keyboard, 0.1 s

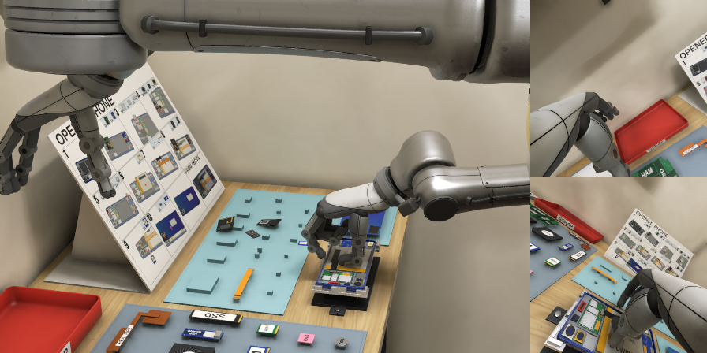R 93 691 1263, -18 98 4, -93 -19 32, 9, tips 17 33 122, 18 69 124, 7 47 80, -11 44 71. L -258 426 989, 0 100 0, 97 0 -23, 104, tips 9 10 133, 25 -112 135, 6 -113 135, -11 -113 131. Base. Camera 736, -1 39 92, 100 2 0

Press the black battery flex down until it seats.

R> a2 r2 s3
